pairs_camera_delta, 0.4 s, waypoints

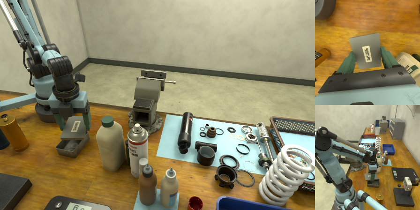R -270 67 615, -8 78 62, 99 2 11, 70. Camera 509, 2 -81 -59

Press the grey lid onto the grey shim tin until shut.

position x=-13 y=+28 z=-14 rotation rx=-0.1 ry=+12.0 rz=+9.5 grip=-10
